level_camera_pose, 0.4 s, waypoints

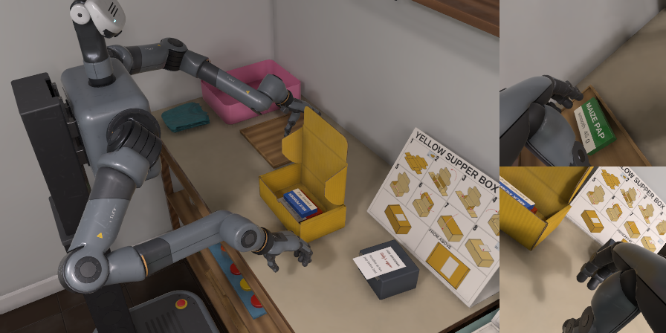R 37 1028 929, 12 99 5, 89 -13 44, 52, tips 17 12 123, 27 81 125, 6 81 124, -16 81 120. L 128 1029 1543, 1 100 1, -92 2 -39, 96, tips 16 17 120, 30 -110 121, 6 -111 122, -18 -111 119. Base. Camera 1123, -4 61 79, 100 6 0
R509757482512599505589487544052t500500500i500500500m500500500r500500500 L532757636501600501408502461096t500500500i500500500m500500500r500500500 B500500500

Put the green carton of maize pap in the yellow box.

R509757482512599505589487544053i500499501 L543759644501600501407501462096
